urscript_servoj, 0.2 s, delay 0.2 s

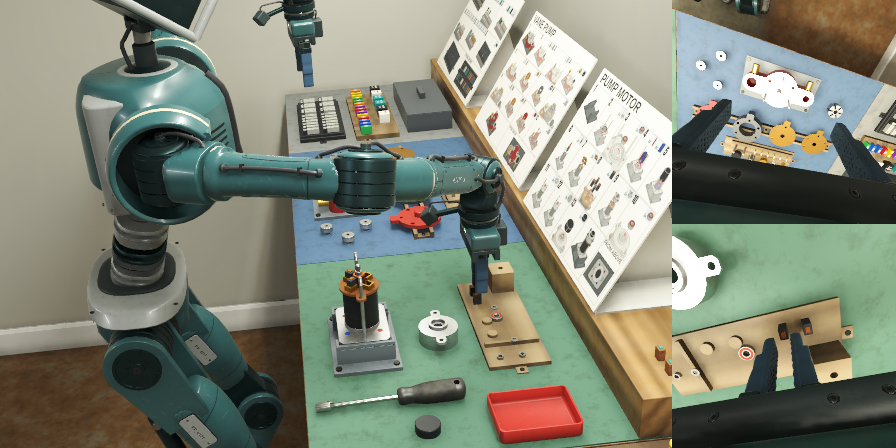R joints 92 31 -111 76 97 -71 49, 547 -190 50, 1 0 -100, 9 100 0, 16. L joints 0 116 18 120 -59 91 -146, 327 349 302, 0 0 -100, 0 100 0, 110. Torso joints 427. Base. Camera 153 -1460 845, 10 89 -45, 98 -15 -8
servoj([1.6064, 0.5375, -1.9429, 1.3239, 1.6884, -1.2324, 0.8520]) # right
rq_move(218) # right
servoj([-0.0023, 2.0326, 0.3108, 2.0905, -1.0221, 1.5853, -2.5437]) # left
rq_move(0) # left
set_torso([0.427])
set_base([0.000, 0.000, 0.0000])

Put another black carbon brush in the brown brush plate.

servoj([1.5732, 0.5283, -1.9464, 1.3068, 1.6715, -1.2071, 0.8593]) # right
